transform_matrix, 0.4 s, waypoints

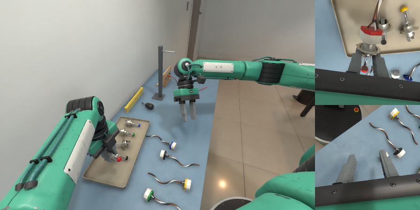R 467 217 930, -60 14 -79, -21 93 32, 45. L 443 551 898, -2 -11 -99, 63 -77 7, 20. Camera 102 514 1353, 73 -30 -62, -39 -92 -1
right matrix: -0.776 -0.210 -0.595 0.467 -0.354 0.925 0.135 0.217 0.523 0.316 -0.792 0.930; gripper: 0.045
left matrix: 0.774 0.632 -0.024 0.443 0.627 -0.772 -0.109 0.551 -0.088 0.070 -0.994 0.898; gripper: 0.020

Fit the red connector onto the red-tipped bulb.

right matrix: -0.799 -0.245 -0.549 0.465 -0.371 0.920 0.130 0.222 0.473 0.307 -0.826 0.928
left matrix: 0.705 0.705 -0.076 0.440 0.701 -0.709 -0.079 0.583 -0.109 0.002 -0.994 0.840; gripper: 0.000
